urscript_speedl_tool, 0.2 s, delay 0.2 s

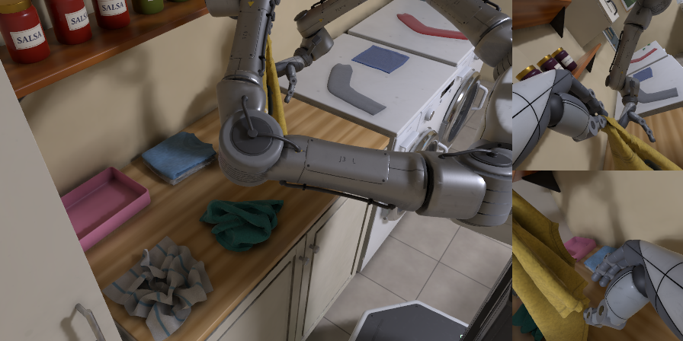R 60 718 1137, -13 58 -81, -99 0 16, 45, tips 14 20 134, 25 81 136, 7 81 135, -11 82 132. L 14 463 1026, 13 93 35, -30 37 -88, 0, tips 19 -52 131, 26 -64 137, 7 -62 136, -11 -54 131. Base. Camera 915, 0 67 75, 100 0 0

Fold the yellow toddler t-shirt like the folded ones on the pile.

speedl(in_tool([0.039, -0.014, 0.058, 0.00, 0.00, 0.00]), a=5) # right
rq_move(150) # right
set_thumb([0.001, 0.005, 0.000]) # right
set_index([0.000, 0.000, 0.000]) # right
set_middle([0.000, 0.000, 0.000]) # right
set_ring([0.000, -0.006, 0.000]) # right
speedl(in_tool([0.000, 0.000, 0.000, 0.00, 0.00, 0.00]), a=5) # left
rq_move(255) # left
set_thumb([0.000, 0.000, 0.000]) # left
set_index([0.000, 0.000, 0.000]) # left
set_middle([0.000, 0.000, 0.000]) # left
set_ring([0.000, 0.000, 0.000]) # left
set_base([0.000, 0.000, 0.00])
